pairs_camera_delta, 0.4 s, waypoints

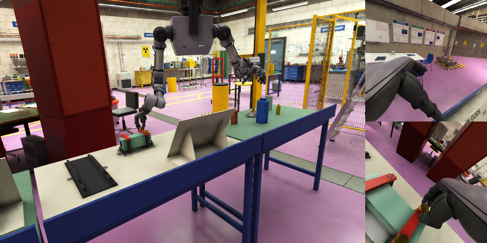R -284 41 1474, 5 96 28, -77 -14 62, 24, tips 15 26 124, 22 65 126, 5 65 125, -12 43 55, -28 40 51. L 392 -236 1252, -55 79 -26, -42 1 91, 96, tips 15 12 123, 26 -105 124, 5 -106 125, -16 -106 122, -40 -102 103. Base. Camera 569, -4 -96 -28

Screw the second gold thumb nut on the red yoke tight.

R: position x=+0 y=+1 z=+0 rotation rx=-2.4 ry=-48.1 rz=-14.2 grip=+11 thumb thumb_x=+0 thumb_y=-4 thumb_z=+0 index index_x=+1 index_y=+7 index_z=-1 middle middle_x=+0 middle_y=+6 middle_z=+0 ring ring_x=+0 ring_y=-3 ring_z=+10 little little_x=+0 little_y=-2 little_z=+8 | L: position x=+0 y=+0 z=+0 thumb thumb_x=+0 thumb_y=+0 thumb_z=+0 index index_x=+0 index_y=+0 index_z=+0 middle middle_x=+0 middle_y=+0 middle_z=+0 little little_x=+0 little_y=+0 little_z=+0
